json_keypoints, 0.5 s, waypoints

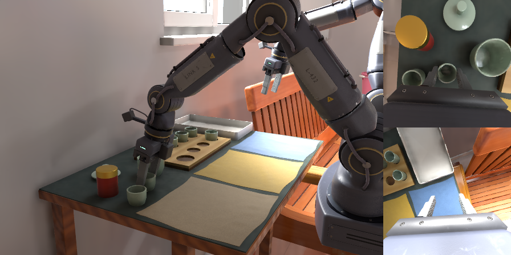R 437 -308 183, 25 -6 -97, -25 -97 -1, 58. L 561 303 31, 27 2 -96, 6 -100 0, 45. Base. Camera 31 1024 411, 47 -84 -27, -87 -49 0
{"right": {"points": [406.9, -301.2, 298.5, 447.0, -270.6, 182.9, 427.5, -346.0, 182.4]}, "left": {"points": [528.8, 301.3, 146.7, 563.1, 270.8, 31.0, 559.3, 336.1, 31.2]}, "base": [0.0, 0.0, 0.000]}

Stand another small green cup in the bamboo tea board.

{"right": {"points": [406.8, -301.2, 298.6, 447.0, -270.5, 183.0, 427.4, -345.9, 182.5]}, "left": {"points": [527.4, 296.2, 202.3, 561.3, 268.0, 86.7, 558.3, 328.4, 86.9]}}
